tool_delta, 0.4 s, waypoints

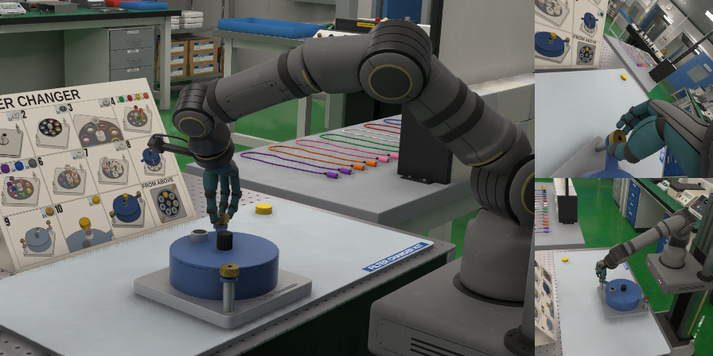R -60 433 1392, -1 100 0, 44 0 90, 24, tips 13 20 105, 19 58 105, 4 57 106. Base. Camera 537, 1 26 97, 100 -4 0

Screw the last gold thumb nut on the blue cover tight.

R498499503501499383510t499494499i500504500m501506500 B500500500
